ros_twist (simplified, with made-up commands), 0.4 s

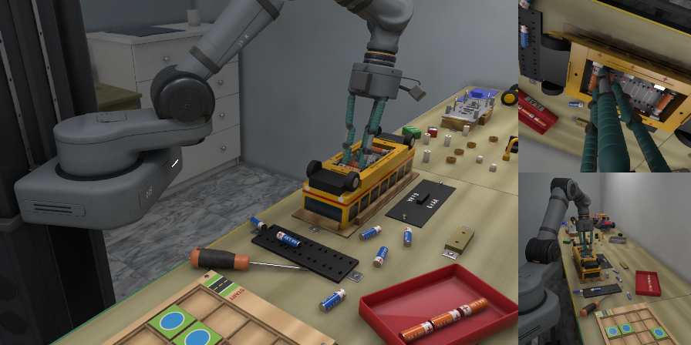R 528 209 101, -13 -23 -96, -51 85 -13, 29. Base. Camera 467 -644 461, -16 89 -42, 98 17 0

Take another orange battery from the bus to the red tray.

twist: {linear: {x: 0.000, y: 0.000, z: 0.000}, angular: {x: 0.00, y: -0.01, z: 0.00}}
gripper: {position: 0.019}
cmd_vel: {linear: {x: 0.000, y: 0.000}, angular: {z: 0.000}}
